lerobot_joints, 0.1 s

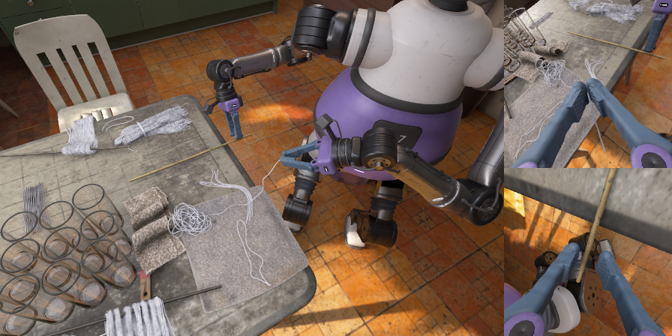R joints -53 7 62 130 -104 94 11, 113 -454 26, 33 33 -89, -63 -63 -47, 24. L joints 40 -6 -64 104 49 -61 171, 312 -253 192, -3 -87 -48, -100 3 -1, 0. Torso joints 142. Camera 757 -228 725, -59 -15 -80, -27 96 2
{"right_j1.pos": -52.7, "right_j2.pos": 7.3, "right_j3.pos": 62.1, "right_j4.pos": 129.9, "right_j5.pos": -104.2, "right_j6.pos": 93.7, "right_j7.pos": 11.5, "right_grip.pos": 24, "left_j1.pos": 40.5, "left_j2.pos": -6.4, "left_j3.pos": -64.0, "left_j4.pos": 103.5, "left_j5.pos": 49.1, "left_j6.pos": -61.4, "left_j7.pos": 170.8, "left_grip.pos": 0, "t1.pos": 142.3}

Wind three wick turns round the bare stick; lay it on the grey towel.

{"right_j1.pos": -52.6, "right_j2.pos": 7.3, "right_j3.pos": 62.1, "right_j4.pos": 129.9, "right_j5.pos": -104.2, "right_j6.pos": 93.7, "right_j7.pos": 11.5, "right_grip.pos": 24, "left_j1.pos": 40.5, "left_j2.pos": -6.4, "left_j3.pos": -64.0, "left_j4.pos": 103.5, "left_j5.pos": 49.2, "left_j6.pos": -61.4, "left_j7.pos": 170.7, "left_grip.pos": 0, "t1.pos": 142.3}
